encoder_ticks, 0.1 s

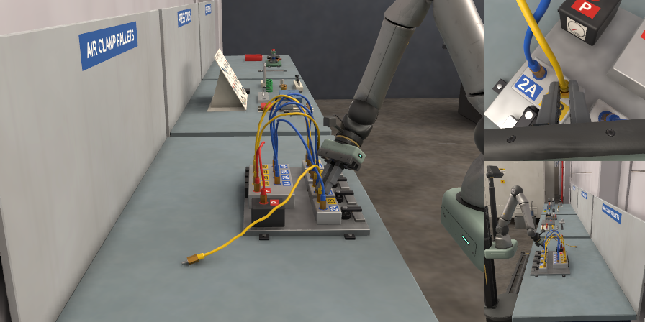R joints 14 21 -17 140 85 43 -147, 430 -72 84, 48 41 -78, 64 -77 -1, 10. Torso joints 486. Base. Camera 587 1189 552, 3 -95 -30, -100 -3 -2
2211,2282,1853,3637,3018,2532,380,10,486,0,0,2048

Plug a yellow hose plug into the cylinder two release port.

2212,2282,1853,3637,3018,2532,380,32,486,0,0,2048
